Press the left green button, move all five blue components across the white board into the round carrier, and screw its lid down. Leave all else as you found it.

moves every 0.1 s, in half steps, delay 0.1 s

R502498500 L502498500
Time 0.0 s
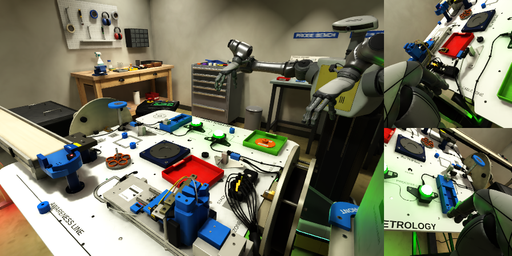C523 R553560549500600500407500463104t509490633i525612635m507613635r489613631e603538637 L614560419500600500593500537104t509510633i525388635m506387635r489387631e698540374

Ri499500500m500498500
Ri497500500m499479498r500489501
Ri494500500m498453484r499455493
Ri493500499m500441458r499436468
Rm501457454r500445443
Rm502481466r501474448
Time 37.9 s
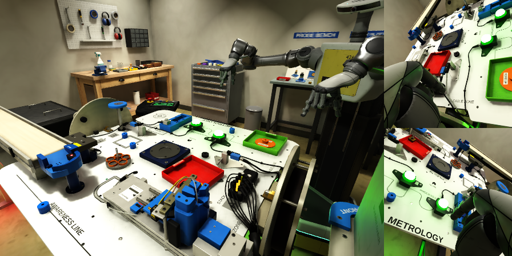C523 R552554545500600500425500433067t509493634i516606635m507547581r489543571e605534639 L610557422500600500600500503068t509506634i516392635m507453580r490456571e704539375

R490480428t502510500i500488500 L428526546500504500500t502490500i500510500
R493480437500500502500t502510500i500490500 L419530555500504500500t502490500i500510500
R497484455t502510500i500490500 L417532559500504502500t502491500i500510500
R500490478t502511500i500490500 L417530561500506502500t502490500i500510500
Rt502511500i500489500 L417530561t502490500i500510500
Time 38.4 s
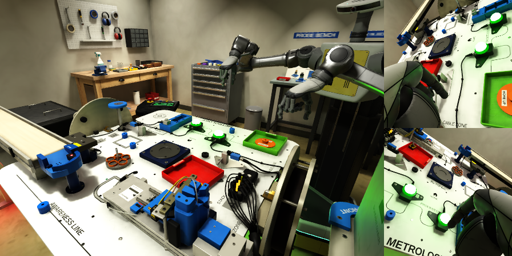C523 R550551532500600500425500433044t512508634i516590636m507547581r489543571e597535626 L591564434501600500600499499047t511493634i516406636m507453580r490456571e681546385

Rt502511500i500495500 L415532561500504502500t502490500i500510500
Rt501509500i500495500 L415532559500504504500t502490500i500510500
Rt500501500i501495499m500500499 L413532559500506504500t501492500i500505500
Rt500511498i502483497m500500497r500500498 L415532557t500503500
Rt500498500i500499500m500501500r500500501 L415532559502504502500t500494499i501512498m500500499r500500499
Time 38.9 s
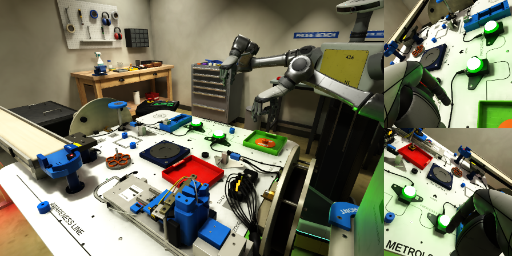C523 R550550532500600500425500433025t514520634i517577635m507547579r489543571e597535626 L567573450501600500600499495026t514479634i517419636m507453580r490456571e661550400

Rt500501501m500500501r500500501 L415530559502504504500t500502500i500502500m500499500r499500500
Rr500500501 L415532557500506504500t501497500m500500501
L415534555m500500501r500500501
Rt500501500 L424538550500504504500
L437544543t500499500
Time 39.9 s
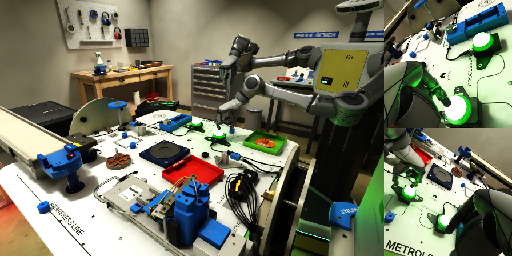C523 R550550532500600500425500433025t514522634i517580635m507547580r489543571e597535626 L539591469500600500599500489024t514477634i517422636m507453581r489456572e642554426

L502516500
L504514498
L504514498
hold
Li499498500
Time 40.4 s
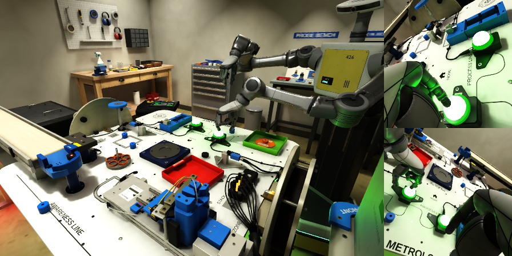C523 R550550532500600500425500433025t514522634i517580635m507547580r489543571e597535626 L538592469498600500599502489023t514477634i516423635m507453581r489456572e643555426

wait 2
R502498496
Li500497501
R500500496
Li500496501
hold
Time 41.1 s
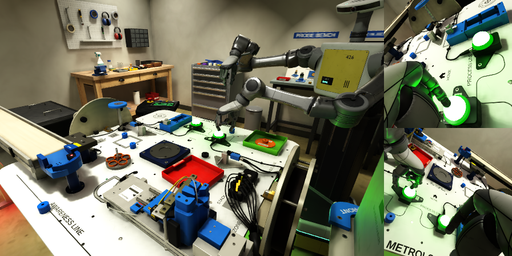C523 R550551532500600500425500433025t514522634i517580635m507547580r489543571e596535626 L538592469498600500599502489023t514477634i516423635m507453581r489456572e643555426

hold
R504512484504498502500t500501500i499499500 L502498498
R507526469506496505500 L494484495t500501500i500494501e487476505
R509542451509494507500i500499500 L471470487
R513552441511492509500 L452464479i500498500
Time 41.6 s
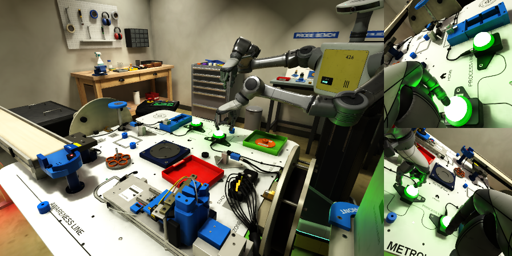C523 R550556526497600503427500431024t514523634i516579635m507547580r489543571e594538621 L536589468500600500599500489027t514478634i516417636m507453581r489456572e641551427

R515562433511490511500 L444462476i500502500
R518568428511490513500 L446466476i500503500
R518570426511490513500 L456472481
R517570423513488513500 L470480485
R517568423513488513500 L487488492
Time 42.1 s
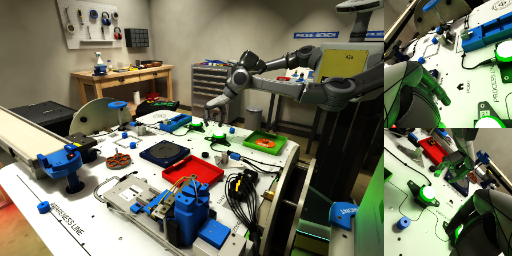C523 R553575506485598514435501424024t514523634i517579636m507547580r489543571e591548605 L522582462501600500599499489026t514478634i516419636m507453580r489456572e633540436

R516568425510490515500
R516566431508490515500
R515560439509490513500
R511546451507492509500
R510532465503496506500
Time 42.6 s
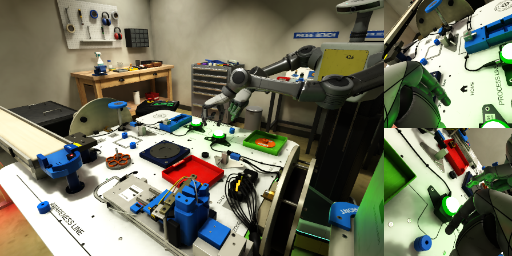C523 R556589492474595520440501420024t514523634i517579636m507547580r489543571e590557589 L522582462500600500599500489026t514478634i516420636m507453580r489456572e633540437

R506516481502498504500
hold
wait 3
L504498498
hold
hold
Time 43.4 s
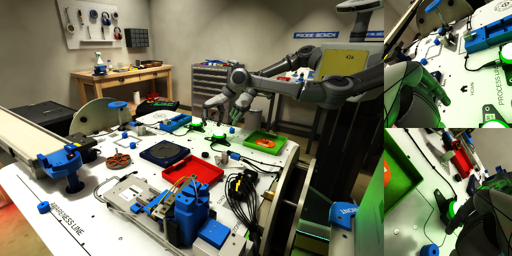C523 R556591490473594521441501419024t514523634i517579636m507547580r489543571e591559587 L522582462500600500599500489026t514478634i516420636m507453580r489456572e633540436

R500510502
R495524506 L504498498
R491536507
R489538507498498502500
R491534505
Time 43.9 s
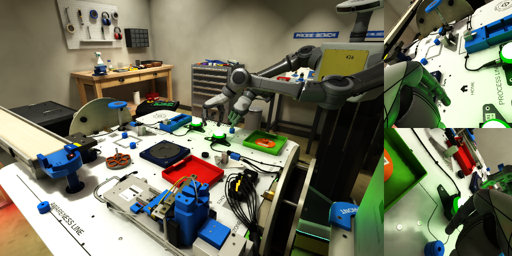C523 R554598491472594520441500419024t514523634i517579636m507547580r489543571e592562588 L522582462500600500599500489026t514478634i516420636m507453580r489456572e633540436

R495526506t501503500i500498500
R498514504t501506500i500495500
R500506502i500491500
Rt501505500i500495500
Rt501505500i500495500
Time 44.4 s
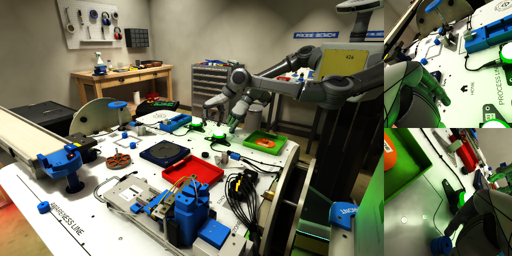C523 R553602492472594520442499419015t515529634i517572636m507547580r489543571e594564590 L522582462500600500599500489026t514478634i516420636m507453580r489456572e633540436

Rt501505500i500495500
Rt500503499i500495499
Rt501507498i501491498m500500497r500500497
Rt501511496i502488496
R502494500t501511497i501490497m500500496r500500497 L504496500
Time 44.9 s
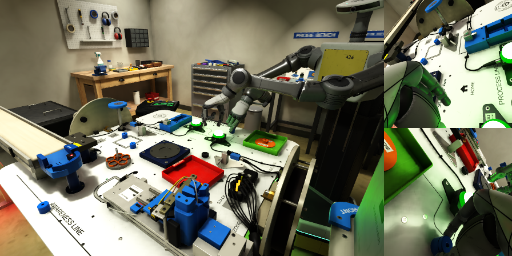C523 R553602492472594520442499419011t515531634i517570635m507547578r489543569e594564590 L522582462500600500599500489026t514478634i516420636m507453580r489456572e633540436

R502480498t501512497i501488497m500500497r500500497e492486495 L504486500
R502462498t501512497m500500497r500500497e487476494 L504476500
R502440500t501512497m500500497r500500497e483466494 L504472498
R502424500t501512497m500500497r500501497 L504476498
R502418498t501512497m500500497r500501497 L504484498
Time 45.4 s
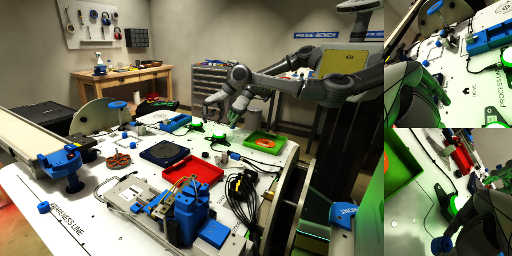C523 R553591492472594519442499419011t515531634i516570636m507547573r489544565e591557590 L522578462500600500599500489026t514478634i516420636m507453580r489456572e633538436

R502422498t501512497m500500497r500501497
R502436498t501512497m500500497r500501497
R502456500t501512497m500500497
R502476500t501512497m500501498r500501498
Rt501512497m500501498r500502499
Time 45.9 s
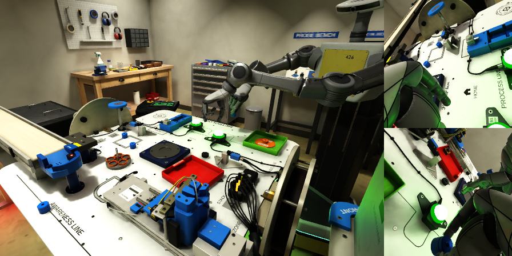C523 R553578492472594520442499419011t515531634i516570636m507547569r489545561e588550588 L522577462500600500599500489026t514478634i516420636m507453580r489456572e633537436

Rt501512497m500501499
Rt500512497r500501500
Rt500512497
Rt500512497 B503498501
Rt500512497 B507495504
Rt500512497 B513491508
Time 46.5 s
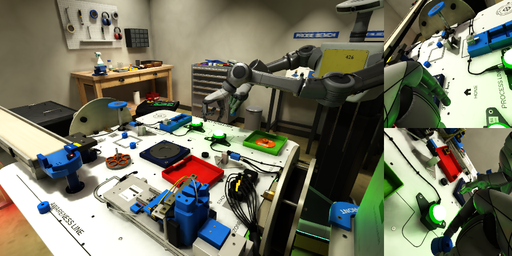C523 R551577491472594519442499418012t515531634i516570636m507548568r489547560e586550588 L521577461500600500600500490026t514478634i516420636m507453580r489456572e631537436

Rt500512497 B518487510
R500500500t500512497 B523483513
Rt500512497 B528480516
Rt500512497 B533477519
Rt500512497 B538474521
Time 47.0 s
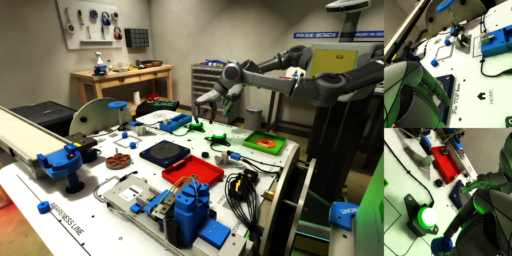C523 R539577486471594518446499416012t515531634i516570636m507548568r489547560e568550584 L510577455500600500600500495026t514478634i516420636m507453580r489456572e621537435

Rt500512497 B542471523
Rt500512497 B545469525
Rt500512497 B548467527
Rt500512497 B550465528
Rt500512497 B553463530
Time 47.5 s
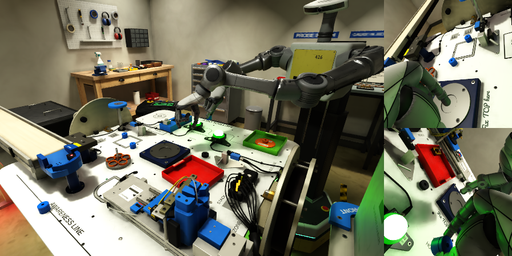C523 R515578475469594515454499411012t515531634i516570636m507548568r489547560e536550576 L489577442500600500600500504026t514478634i516420636m507453580r489456572e602537432

Rt499512497 B554463531
Rt499512497 B556462531
Rt499512497 B556462531
Rt499512497 B556462531
Rt499512497i502488496 B555462531
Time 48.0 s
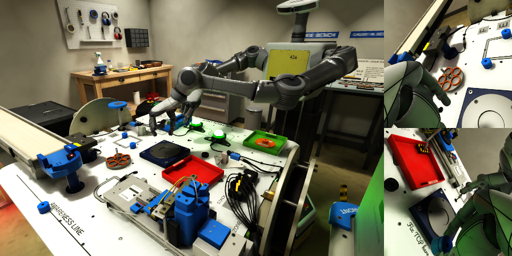C523 R489578459468594512464499407012t515531634i516570636m507548568r489547560e498550562 L467577423500600500599500515026t514478634i516420636m507453580r489456572e580537426

Rt499512497 B553463530
Rt499512497 B551465529
Rt499512497i502488497 B549466527
Rt499512497 B546468526
Rt499512497 B543470524
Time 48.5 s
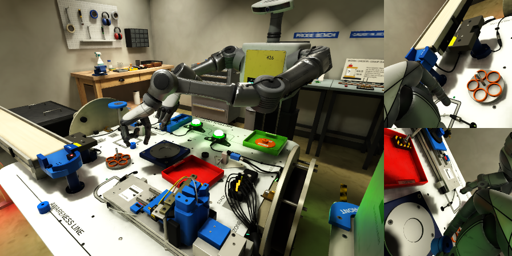C523 R466578442467594508474499403012t515531634i517570635m507548568r489547560e465550545 L448577404500600500597500525026t514478634i516420636m507453580r489456572e561537418

Rt499512497 B540473522
Rt499512497 B535475520
Rt499512497 B530479517
Rt499512497 B526482515
Rt499512497 B521486512
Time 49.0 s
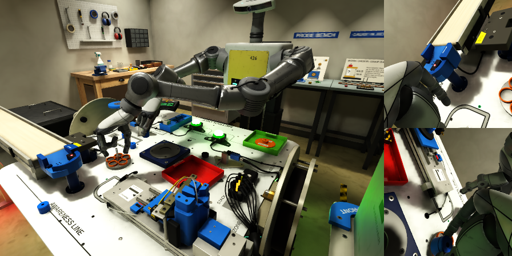C523 R452578430466594506481499402012t515531634i517570635m507548568r489547560e443550532 L436577390500600500595500532026t514478634i516420636m507453580r489456572e548537412

Rt499512497 B515489509
Rt499512497 B510493505
Rt499512497
Rt499512497
Rt499512497
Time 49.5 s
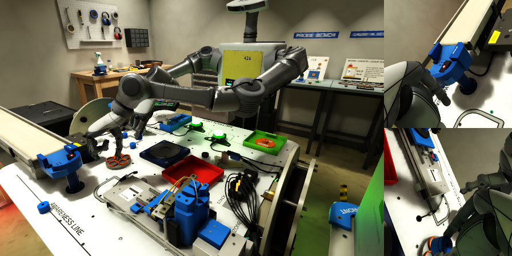C523 R448578426466594505482499402012t515531634i517570635m507548568r489547560e438550528 L433577386500600500594500533026t514478634i516420636m507453580r489456572e545537410

Rt499512497
Rt499512497
Rt499512497
Rt499512497
Rt499512497
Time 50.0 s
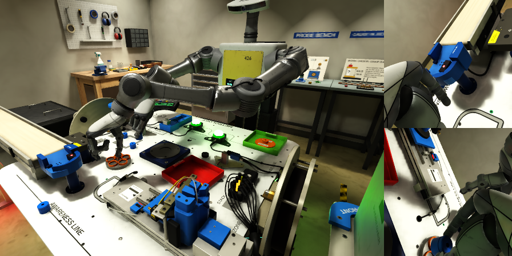C523 R448578426466594506482499402012t515531634i517570635m507548568r489547560e438550528 L433577386500600500594500533026t514478634i516420636m507453580r489456572e544537410

Rt499512497
Rt499512497
Rt499512497
R496500500500498500500t499512497
R486506500500492500500t499512497
R470514501500484500500t499512497
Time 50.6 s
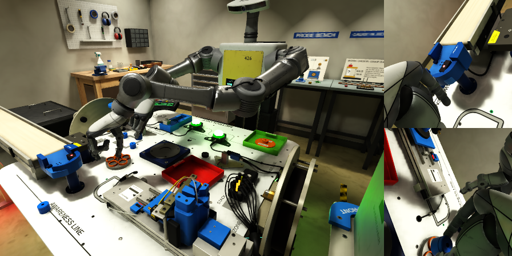C523 R447578426466594505485500401012t515531634i517570635m507548568r489547560e438550529 L434577386500600500594500533026t514478634i516420636m507453580r489456572e544537410

R454522499500478500500t499512497
R444530498500474500500t499512497
R446540498500474500500t499512497
R458542499500478500500t499512497
R478540500t499512497
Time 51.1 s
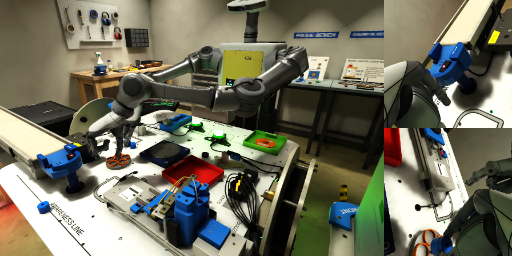C523 R434587425466594499505501400012t515531634i517570635m507548568r489547560e435550537 L433577386500600500594500533026t514478634i516420636m507453580r489456572e545537410

R494528501498496500500t499512497
R502512500t499512497
Rt499512497
Rt499512497
Rt499512497
R502506500t499512497
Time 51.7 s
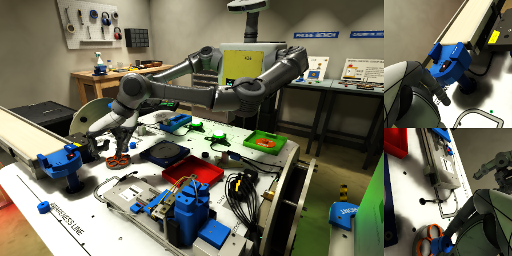C523 R433591425466594497507500400012t515531634i517570635m507548568r489547560e436552538 L434577386500600500594500533026t514478634i516420636m507453580r489456572e545537410

R502520498t499512497
R502528498t499512497
R502528498t499512497
R502522498t499512497
R502516500t499512497
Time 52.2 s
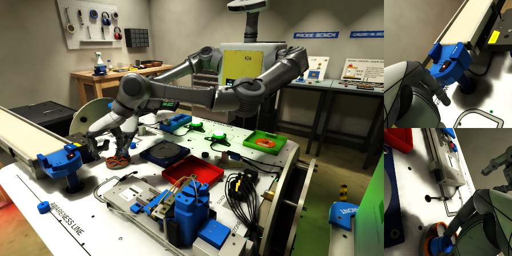C523 R433597424466594497507500400012t515530634i517569635m507548568r489547560e437556538 L433577386500600500594500533026t514478634i516420636m507453580r489456572e544537410

R502510500t499512497
R500510500t499512498
Rt499512497
Rt499512497
Rt499513497
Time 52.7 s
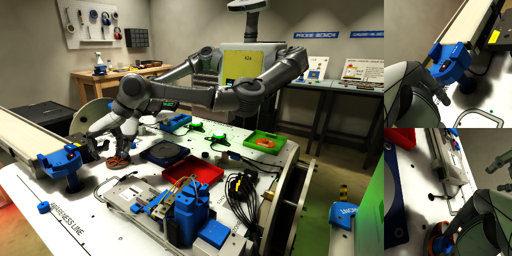C523 R433599424466594497507500400012t515530634i517569635m507548568r489547560e438557538 L433577386500600500594500533026t514478634i516420636m507453580r489456572e544537410

Rt499507499i500494499 L507490493
Rt500501500i500499500 L513478477500498500500
R502500500t500499500i500501500 L521462458
Rt500499500 L529446441500496500500
Rt500499500i500501500 L534434427500496500500
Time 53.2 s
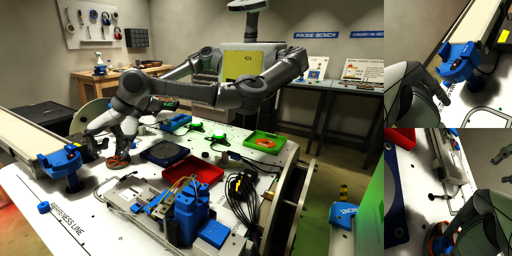C523 R433599424466594497507500400015t515528635i517570636m507548568r489547560e438557538 L437569376500600500593500535026t514478634i516420636m507453580r489456572e546533408

Rt500499500 L537428420500494500500
R504488502t499495500i500504500 L537428422
R504468502i500506500m500499505r500498505 L537432424500496500500
R504442496t500498500m500499506r500497507 L531440435500496502500
R509420489500504496500m500501508r500497507 L526452451500496502500
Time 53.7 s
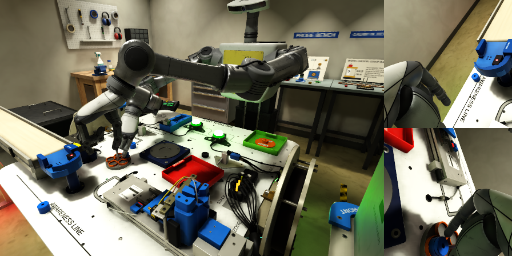C523 R433591424466594497507500400022t514524635i517576636m507547573r489544566e437554538 L445552357500600500592500539026t514478634i516420636m507453580r489456572e546520405

R519418474501510490500m500500507r500499506 L520468468498496500500
R532438451502520484500t500500499i500501500m500500506 L511484487
R541464436500528478500m500500502r500500503e524488414
R546480429499532476500m500500502e532496415 L506500503
R546490429497532475500e535500419
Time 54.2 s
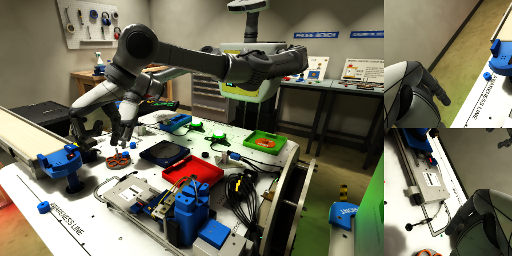C523 R441581412481598503488500401022t514524634i517577636m507548579r489544571e440548522 L446550353500600500592500540026t514478634i516420636m507453580r489456572e545516407

R546492431495530475500e541508424
R546494433493530475500e544512428
R546494433490532477500
R544494432488532479500
R546494433488532479500
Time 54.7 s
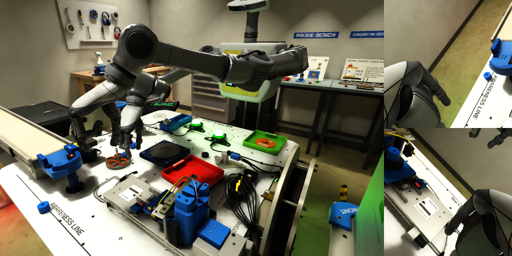C523 R453579393504600499461500408022t514524634i517578636m507547580r489544571e451550504 L446550353500600500592500540026t514478634i516420636m507453580r489456572e545516407

R545496435486530478500
R545496435484530478500
R545496435484532480500
R545494435484532482500
R545494437482532482500
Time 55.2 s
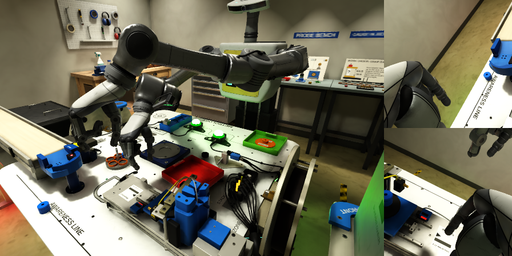C523 R465578375522596484437501422022t514524634i517578636m507547580r489544571e464553490 L446550353500600500592500540026t514478634i516420636m507453580r489456572e545516406

R547496437480532482500e555506458
R547498439480530484500
R545496441479530486500
R540496446479528488500
R533496457483522492500
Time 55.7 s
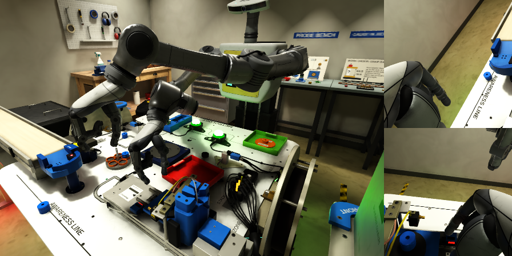C523 R477578358529588462419501441022t514524634i517578636m507547580r489544571e479554480 L447550353500600500592500540026t514478634i516420636m507453580r489456572e545516407

R521498472489514495500
R509498489492508497500
R502498500
hold
hold
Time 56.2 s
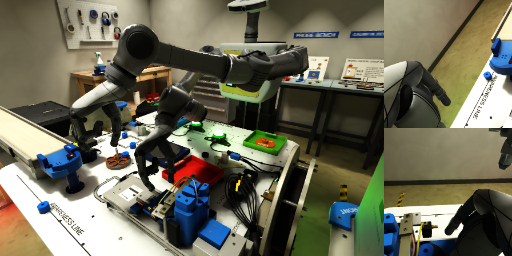C523 R480578354528585455415500447022t514524634i517578636m507547580r489544571e483554478 L447550353500600500592500540026t514478634i516420636m507453580r489456572e545516407

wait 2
R499496506 L505498509
L505498511
hold
R500498504
hold
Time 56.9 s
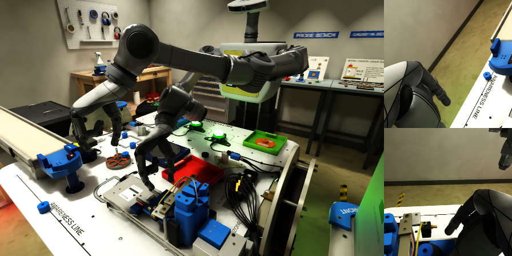C523 R480577354528585455415500447022t514524634i517578636m507547580r489544571e483555478 L447550353500600500592500540026t514478634i516420636m507453580r489456572e546516406

hold
R506504499
R511512491
R518522484e520484482
R523528478e522478480
R520526480e522478480
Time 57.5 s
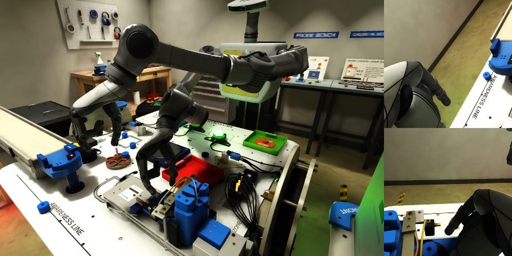C523 R482581351528585455415500447022t514524634i517578636m507547580r489544571e486553476 L447550354500600500592500540026t514478634i516420636m507453580r489456572e546516406

R516520486i500499500e522482482
R511512493t500503501i499495500e515484488
R506504499t501506501i499494500e509486491
Rt502509501i500494500e505490494
Rt501506500i500494500
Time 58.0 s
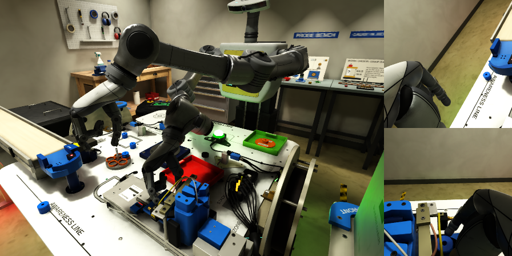C523 R485586347528585455415500447016t515528635i516573636m507547580r489544571e488550474 L447550354500600500592500540026t514478634i516420636m507453580r489456572e546516406

Rt500502499i500497499
R502498504t500505498i501493498m500500499r500500499
Rt501510497i502489497m500500496r500500497
Rt501512497i502489497
Rt501512497r500500497
